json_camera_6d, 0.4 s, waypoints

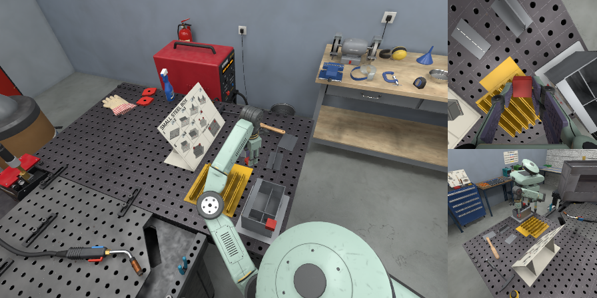R 119 41 1102, 6 68 73, 47 63 -62, 35. Base. Camera 1001, -7 -69 -72
{"arm": {"position": [0.119, 0.041, 1.102], "rotation": [0.880, -0.381, 0.284, 0.472, 0.629, -0.617], "gripper": 0.035}, "base": [0.000, 0.000, 0.000]}

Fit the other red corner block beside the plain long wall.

{"arm": {"position": [0.194, 0.090, 1.044], "rotation": [0.998, -0.032, -0.056, -0.015, 0.728, -0.685], "gripper": 0.000}, "base": [0.000, 0.000, 0.000]}
